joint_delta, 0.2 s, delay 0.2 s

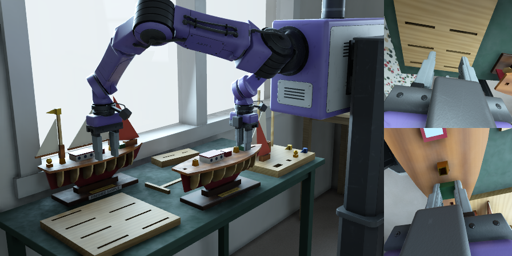R joints 96 20 59 106 -74 -71 13, 401 -31 148, 0 0 -100, 100 4 0, 25. L joints 136 62 13 92 -49 -67 30, 477 481 212, 0 0 -100, 4 -100 0, 45. Torso joints 831. Base. Camera -639 1109 598, 74 -63 -24, -66 -75 -2

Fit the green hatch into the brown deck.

R499499499499499501500517 B500500500
